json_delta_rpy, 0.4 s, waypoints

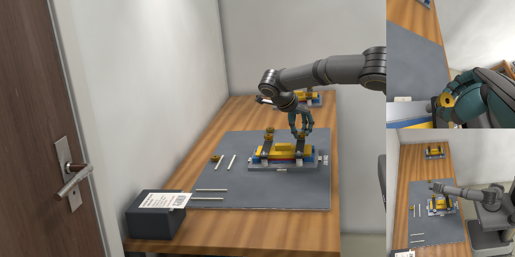R 397 -74 836, -1 -1 -100, -67 -74 1, 22, tips 13 22 104, 20 56 106, 5 56 105. Base. Camera 285 1287 1338, 30 -90 -31, -95 -27 -14

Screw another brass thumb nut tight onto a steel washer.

{"arm": {"position": {"x": -0.3, "y": -0.1, "z": 0.1}, "rotation": {"roll": 0.2, "pitch": 0.0, "yaw": 14.2}, "grip": 0.31, "thumb": {"thumb_x": -0.1, "thumb_y": -2.2, "thumb_z": 0.0}, "index": {"index_x": 0.4, "index_y": 2.2, "index_z": -0.1}, "middle": {"middle_x": 0.0, "middle_y": 2.1, "middle_z": 0.0}}, "base": {"forward": -0.1, "left": 0.0, "turn_left": 0.0}}
